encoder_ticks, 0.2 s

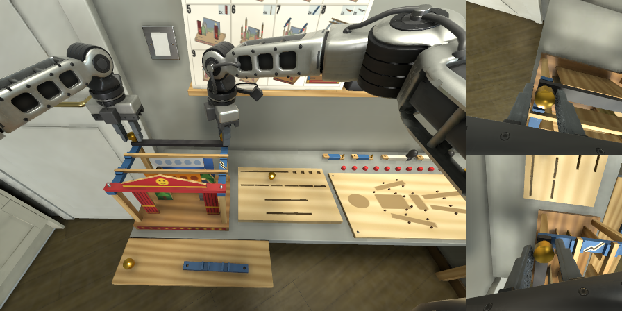R joints 98 10 -108 69 -76 77 -46, 517 -31 244, 0 0 -100, -98 -21 0, 32. L joints 78 35 -74 69 78 -96 26, 554 237 243, 0 0 -100, -11 -99 0, 32. Torso joints 480. Base. Head -7 47. Camera 119 -10 593, 68 -8 -73, -12 -99 0
3167,2164,817,2838,1181,2927,1526,32,2940,2442,1211,2836,2930,961,2345,32,480,0,0,2048,1969,2583

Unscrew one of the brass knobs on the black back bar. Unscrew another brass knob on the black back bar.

3188,2156,782,2837,1213,2907,1822,32,2949,2444,1195,2835,2942,967,2044,32,480,0,0,2048,1969,2583
